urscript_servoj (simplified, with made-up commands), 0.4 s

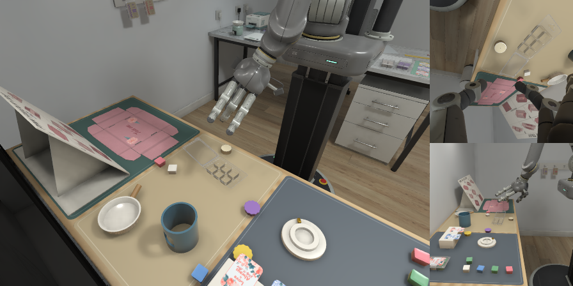R joints -15 21 -13 145 -111 22 77, 459 -87 156, 33 -36 -87, 88 45 15, 57, tips 0 -42 176, 30 125 157, 0 39 178, -30 125 157. Torso joints 833. Base. Camera 954 297 535, -58 -51 -63, -66 75 0
servoj([-0.2573, 0.3642, -0.2223, 2.5380, -1.9373, 0.3767, 1.3353])
rq_move(159)
set_thumb([0.000, -0.042, 0.176])
set_index([0.030, 0.125, 0.157])
set_middle([0.000, 0.039, 0.178])
set_ring([-0.030, 0.125, 0.157])
set_torso([0.833])
set_base([0.000, 0.000, 0.0000])

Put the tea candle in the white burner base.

servoj([-0.0532, 0.3965, -0.0589, 2.5322, -2.1206, 0.3690, 1.9325])
set_index([0.030, 0.124, 0.156])
set_ring([-0.030, 0.124, 0.156])
set_base([0.000, 0.000, -0.0002])
